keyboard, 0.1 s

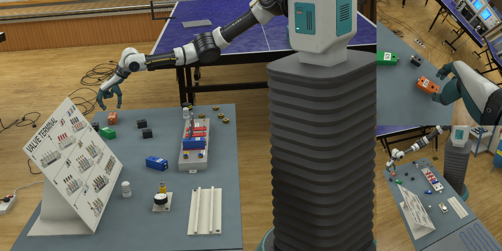R -386 727 2161, -1 100 -1, -100 -1 -1, 44, tips 15 18 124, 23 77 126, 6 76 125, -10 40 66, -21 39 59. Base. Camera 795, -3 36 93, 100 9 0

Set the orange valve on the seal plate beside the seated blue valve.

> f3
